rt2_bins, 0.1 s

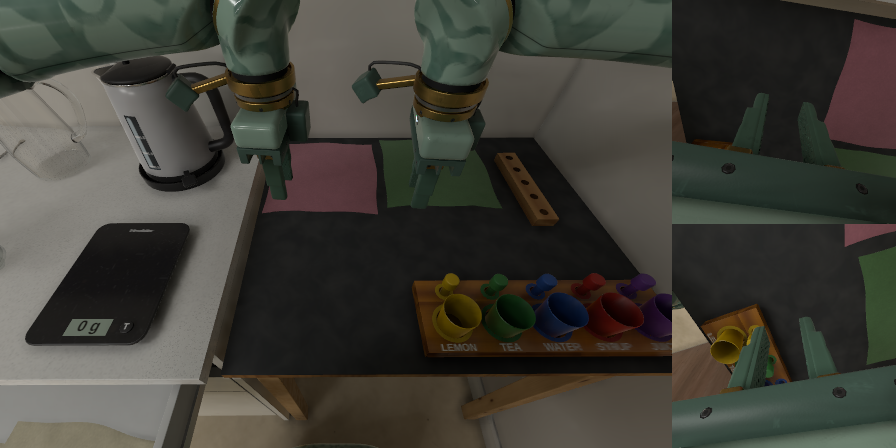R 448 -115 1061, 1 -1 -100, 100 -9 1, 31. L 463 77 1063, 0 0 -100, 100 -9 0, 30. Base. Head 0 50. Camera 157 -1 1334, 64 0 -77, 0 -100 0

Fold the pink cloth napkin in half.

0 128 128 128 128 128 128 184 128 128 128 128 128 128 185 128 128 128 128 128
